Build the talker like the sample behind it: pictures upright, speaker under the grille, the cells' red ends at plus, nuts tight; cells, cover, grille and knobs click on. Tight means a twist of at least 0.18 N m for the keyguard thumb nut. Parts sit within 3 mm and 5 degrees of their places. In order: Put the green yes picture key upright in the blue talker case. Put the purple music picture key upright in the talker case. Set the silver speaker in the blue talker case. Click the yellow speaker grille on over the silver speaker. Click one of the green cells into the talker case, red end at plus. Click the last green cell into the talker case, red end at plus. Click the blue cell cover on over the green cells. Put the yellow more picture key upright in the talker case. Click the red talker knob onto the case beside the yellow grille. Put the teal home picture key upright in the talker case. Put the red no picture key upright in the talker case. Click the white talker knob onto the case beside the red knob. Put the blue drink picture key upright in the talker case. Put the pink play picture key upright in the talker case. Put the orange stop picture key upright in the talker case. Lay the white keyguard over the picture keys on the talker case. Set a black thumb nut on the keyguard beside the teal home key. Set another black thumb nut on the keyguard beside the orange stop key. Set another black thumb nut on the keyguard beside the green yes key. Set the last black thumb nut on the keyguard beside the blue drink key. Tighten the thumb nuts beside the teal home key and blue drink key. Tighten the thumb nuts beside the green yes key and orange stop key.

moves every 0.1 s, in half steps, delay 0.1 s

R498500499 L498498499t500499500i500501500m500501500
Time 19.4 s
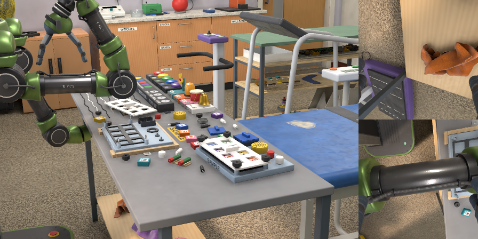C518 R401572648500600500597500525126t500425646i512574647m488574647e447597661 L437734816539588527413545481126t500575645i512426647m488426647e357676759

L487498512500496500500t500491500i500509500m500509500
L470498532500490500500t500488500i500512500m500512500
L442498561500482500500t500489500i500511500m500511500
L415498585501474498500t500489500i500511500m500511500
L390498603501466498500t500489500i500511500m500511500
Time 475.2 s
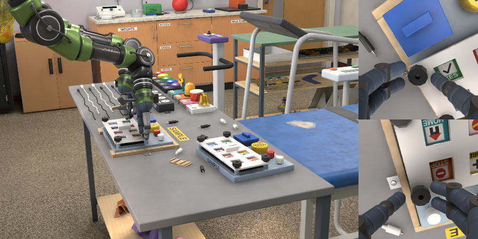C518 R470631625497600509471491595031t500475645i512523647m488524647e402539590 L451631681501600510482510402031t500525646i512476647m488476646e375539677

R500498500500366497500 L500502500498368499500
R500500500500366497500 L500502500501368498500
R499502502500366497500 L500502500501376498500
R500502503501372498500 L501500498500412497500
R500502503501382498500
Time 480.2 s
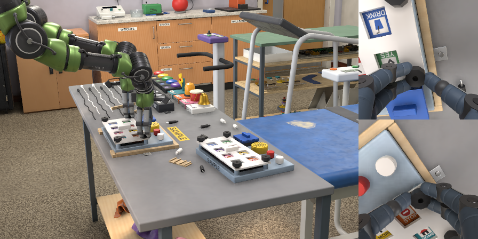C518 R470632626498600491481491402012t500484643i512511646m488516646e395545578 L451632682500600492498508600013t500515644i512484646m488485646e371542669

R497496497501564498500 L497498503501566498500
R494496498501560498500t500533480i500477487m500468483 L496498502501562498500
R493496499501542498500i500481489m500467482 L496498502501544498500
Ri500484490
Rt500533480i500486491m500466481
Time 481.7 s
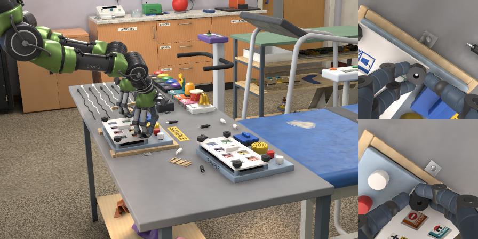C518 R471631625495600493451491413016t500480644i512505643m488522647e391546577 L452631681494600495570508571011t500514644i512482647m488490645e361546670

Rt500493502i500523503
Rt500499501
Ri500503501
Ri500497501
hold
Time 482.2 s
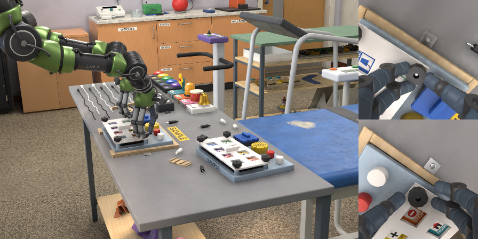C518 R470631626495600493451491413033t500475645i512527646m488523647e391546577 L452632681494600494570508571011t500514644i512482647m488490645e361546670

R497496503i500497500
R498496506 Li500537478m500521488
hold
R497496503
hold
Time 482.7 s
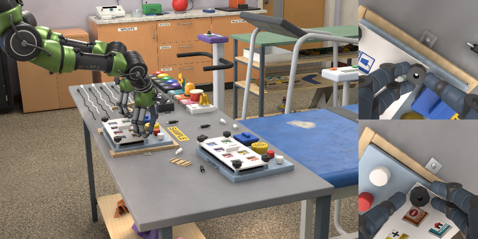C518 R470631626495600493451491413030t500476645i512524647m488523647e391546577 L452632681494600494570508571011t500514644i512482647m488490645e361546670

L491498508
hold
R496500502500504500500 L491498508500500500500t500482492i500521491m500511495
R496502502500510500500 Lt500501500i500501500m500501500
R496502502498502499500 L491498508500490500500t500501500i500499500m500499500
R496498502500482497500 L491496508500474500500t500502500i500498500m500498500
R496496502501450498500 L489496506500446500500t500503500i500497500m500498499
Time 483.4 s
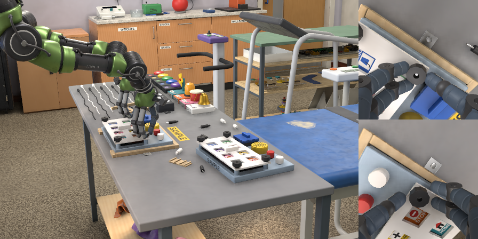C518 R470631626495600493449491414030t500476645i512524647m488523647e391546577 L452631681494600494567508573016t500517644i512480647m488487646e361546670

R496494502500416500500 L489496506500416500500t500506500i500496499m500492499
R496496502500392500500 L488498505500392500500t500508501m500491500
R495498503500380500500 L495498503501380498500i500498500m500492500
R494502500500378500500 L497500500501376498500t500502501m500494500
R496502499500376500500 L497500500501376498500m500499500
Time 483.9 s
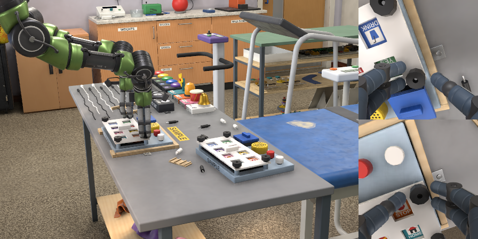C518 R469631626502600491516491402030t500476645i512524647m488523647e397544579 L450631682500600491503509600032t500525645i512476647m488476646e368543669

R496500499502400501500 L496500499500400500500
R497498500502440501500 L496500502502440501500
R497498500502476501500 L497498500
hold
R496498499
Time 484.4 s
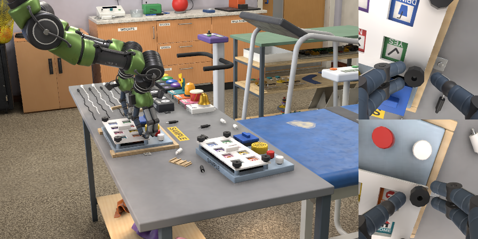C518 R470632626506600494565492425030t500476645i512524647m488523647e405540583 L451632682504600493451508587032t500525645i512476647m488476646e378538670

hold
hold
hold
R498500499 L500498500
hold
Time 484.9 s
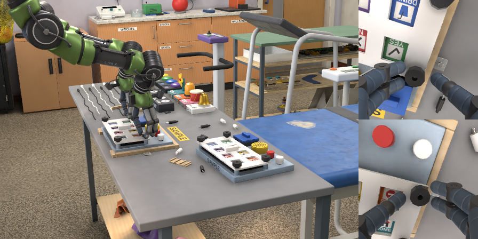C518 R469632626505600494565492425030t500476645i512524647m488523647e406540583 L451632682504600493451508587032t500525645i512476647m488476646e378538670

R497498497 L498498499
R497498497
hold
hold
R500498500500502500500t500504500i500496500m500495500 L498498499500502500500t500496500i500505500m500503501
R502498501500504500500i500495500 L500498497500504500500t500495500i500506500m500504501
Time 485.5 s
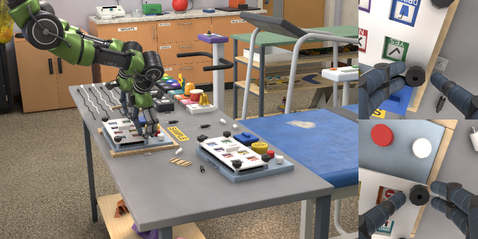C518 R469632626505600494565492424030t500476645i512523647m488523647e406540582 L451632682504600493451508587031t500524645i512476647m488476646e378538670

R502498501500506500500t500504500i500495500m500495500 L500498497500508500500t500495500i500506499m500504500
R499498502500510500500t500504500i500495500m500494500 L498498499498510499500t500495500i500506500m500506500
R497498500500520500500t500504500i500495500m500495500 L498498499500520500500t500495500i500506500m500506500
R497498500500528500500t500502500i500495500m500494500 L497498500500526500500t500499500i500505500m500505500
Rt500501500i500499500m500498499 L498498499500522500500t500499499i500502499m500501499
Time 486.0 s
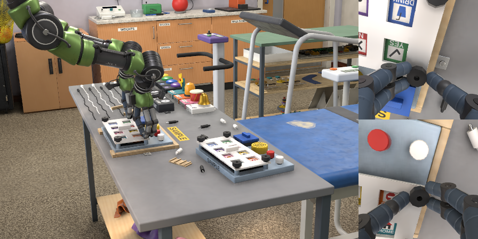C518 R470632626505600493560492420019t500481645i512517647m488517647e405540582 L451632682504600493457508590019t500518646i512483647m488482647e377539669

R498498499500514500500t500515493i500488495m500487494 L497500500500514500500t500484493i500513495m500511495
R500500500500528500500t500529484i500477489m500476488 L499500502500530500500t500470484i500523489m500522490
R500498500500548500500t500538476i500470484m500469483 L500498500500548500500t500462475i500531483m500530484
R500496500500546497500t500536477 L500496500501546498500t500464476m500530485
Rm500468483 Lt500464477
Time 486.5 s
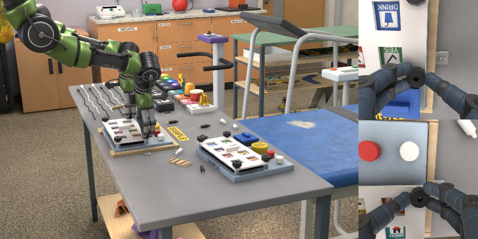C518 R470632626503600492537492408014t500484644i512514646m488516646e403541581 L451632682501600492482508598014t500515644i512485646m488483646e374540669

Rt500534479i500474486m500466482 Lt500466479i500526486m500532484
Lm500532483
hold
R493496499502504501500 L500494500500504500500
R496496499502524501500 L500494500500520500500
R498498499500548500500 L498496499500536500500
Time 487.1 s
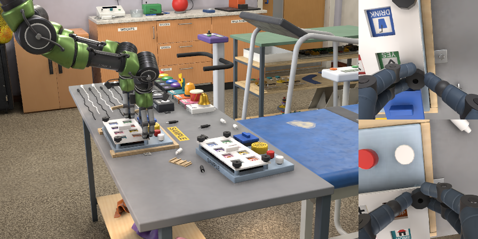C518 R471632626503600492529492405012t500485643i512512645m488517647e401542580 L451632682500600492490508599012t500515643i512489645m488483646e372541669

R498496499500560500500 L498496499498546499500
R497496500500560500500t500533480i500477488m500465481 L498494499500546500500
R494496500500542500500 L497496500500532500500
Ri500478488m500463480 L496496499
hold
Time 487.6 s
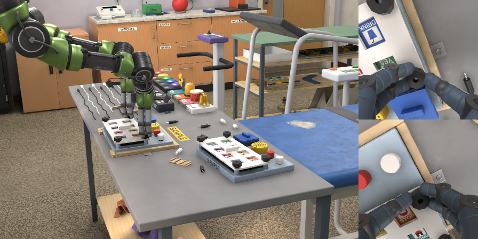C518 R471632626499600491493491401012t500485643i512511645m488518647e397544578 L451632682498600492517508598012t500515643i512487646m488484646e368543669

hold
hold
R497498500500520500500 L498496499500526500500
R498498499500538500500 L501496496500550500500
R498498499500548500500 L503496497500564500500i500528485m500530484
R498496499501546498500 L500496497500562500500
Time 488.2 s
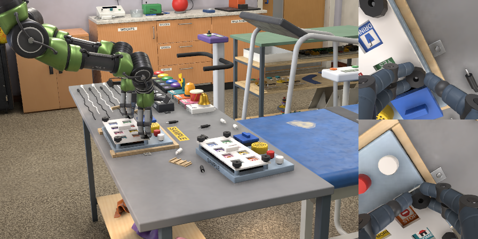C518 R471632626498600491483491402012t500485643i512511645m488518647e395545578 L452632682497600492530508595012t500515643i512486646m488485646e367544669

R498496499501532498500 L497496497501544498500i500531483m500528485
Ri500479489m500463479
Rt500531481i500482490m500461477 Li500535481m500526485
L494498500
Ri500484491 Lm500524487
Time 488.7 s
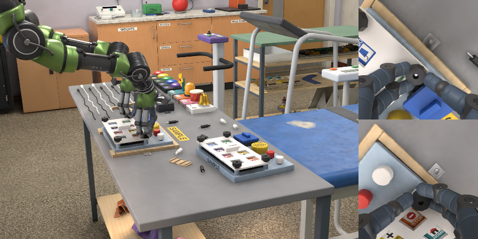C518 R471632626496600492462492408009t500486643i512507644m488518647e393545577 L452632682495600494555508583012t500515643i512483647m488489645e363545669

R494498500500498500500t500524488i500488494m500469485 L494498500497502500500
R493498502500490500500t500509496i500496498m500489496 L496498499497518500500
R492498501500484500500t500499500i500501500m500501500 L497498497499534502500
Rt500498500i500501500m500502500 L497498497500544500500
R492496501500492500500t500497500i500502499m500502500 L496496499500544500500t500467480i500536480m500521488
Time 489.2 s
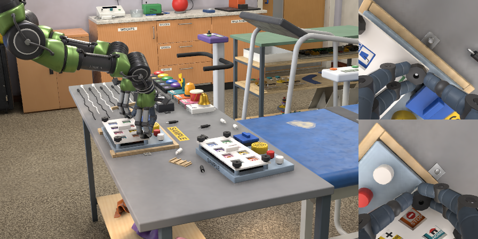C518 R471632626497600492465492407012t500485643i512509645m488520648e393545578 L452632681494600494563509577011t500514643i512483647m488491645e363545670

R492494501t500497500i500503499m500503500 L496496502500530497500
R490494502t500493501i500512500m500504499 Li500538479m500518489
R492494501t500491502i500514501m500502499
R494496500t500494502i500515502 L495496503500502500500m500516490
Rt500499501i500507502 Li500539478m500514491
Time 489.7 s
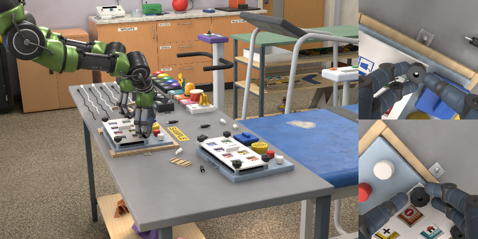C518 R470631626497600492468492406027t500477644i512519645m488524647e393546577 L453632681494600495577508564009t500514643i512481647m488494643e360546670

Ri500501501 Lm500509495
Ri500497500
hold
hold
R496496502 Li500540477m500508496
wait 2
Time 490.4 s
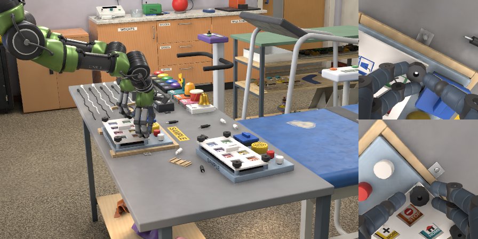C518 R470631626497600492468492405031t500476645i512524646m488524647e393546577 L453632681494600495577508563007t500514643i512481647m488497641e361546670

hold
Rt500495500i500505500m500504500 L493498505500494500500t500475487i500532484m500505498
R496494499t500487500i500513500m500513500 L493498505500486500500t500491496i500512496m500502499
R495474496t500486500i500514500m500513500 L492498506t500501500i500499500m500499500
R491448489 L490496505t500502500i500498500m500498500
R478418465 L490496505t500503500i500497500m500497500
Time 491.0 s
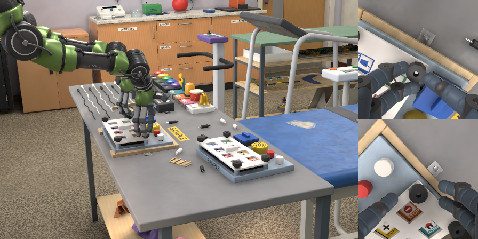C518 R470629626497600492469492405054t500464645i512535646m488535647e392546577 L453631681494600494573508568011t500515643i512479648m488495642e361546670

R462402440m500502500 L489490506t500504500i500497500m500496500
R452400427 L486470507t500514501i500490499m500478503
R454410431 L477448509t500521502i500484499m500464503
R465428446 L450422518500498503500m500463502
R476450461 L429406523i500492500m500483502
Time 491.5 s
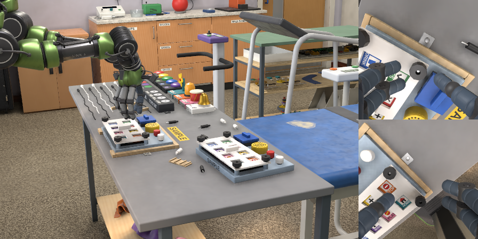C518 R462609614498600493469492405059t500461645i512538646m488537647e379549569 L450625682494600495573508568047t500532645i512467647m488470645e358547670

R487472478 L421404527i500497500m500497501
L425412525m500504501
R497496497 L440430520t500501500
L454450513
L472472508
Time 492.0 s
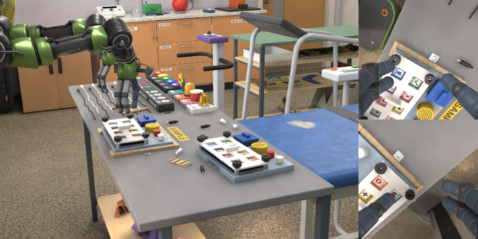C518 R460604610497600492468492405059t500461645i512538646m488537647e375550567 L436607688494600495573508568060t500539645i512462647m488462647e341550670

hold
hold
hold
hold
hold
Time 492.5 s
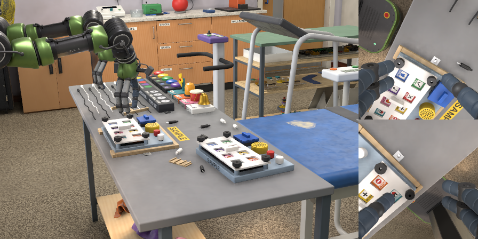C518 R460604610497600492468492405059t500461645i512538646m488537647e375550567 L434604689493600495573509568060t500539645i512462647m488462647e339550670

R498500499
hold
hold
hold
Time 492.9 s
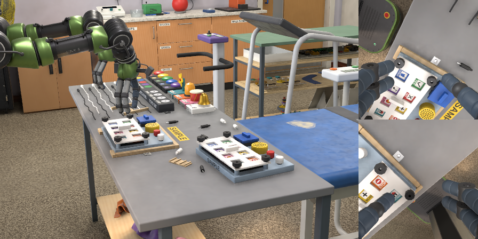C518 R460604610497600492468492405059t500461645i512538646m488537647e375550567 L434604689493600495573509568060t500539645i512462647m488462647e339550670

hold
R498498499
done
